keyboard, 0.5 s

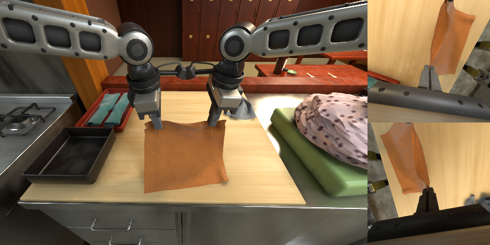R 80 278 340, -12 99 8, -10 -9 99, 2. L -71 278 326, 9 99 10, 10 9 -99, 2. Base. Head 0 40. Camera 415, 0 64 77, 100 0 0

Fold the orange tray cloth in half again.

R> a6 r37 w36 i4 e3 z2 L> a7 r37 w44 i4 e3 z2
